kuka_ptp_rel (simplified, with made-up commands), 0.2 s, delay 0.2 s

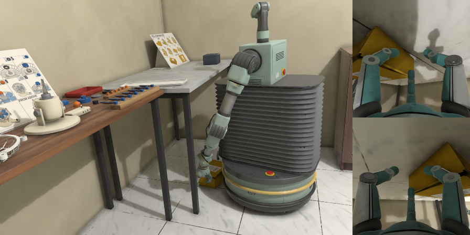R joints 9 8 -23 42 47 -31 -92, 386 -166 68, 33 26 -91, -9 97 24, 61, tips 0 -39 146, 34 19 147, -33 19 146. L joints 18 18 -67 41 49 -17 -60, 384 167 67, 33 -26 -91, 8 97 -24, 61, tips 0 38 147, 34 -19 147, -33 -19 147. Torso joints 22. Base. Camera -507 1522 1029, 58 -76 -30, -81 -58 -10

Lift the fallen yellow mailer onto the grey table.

R: PTP_REL {A1 0.28, A2 -0.65, A3 -0.09, A4 -0.74, A5 -0.72, A6 0.52, A7 0.27}
R: GRIP(61.1)
L: PTP_REL {A1 0.07, A2 -0.92, A3 0.18, A4 -0.87, A5 -0.47, A6 0.04, A7 0.17}
L: GRIP(60.3)
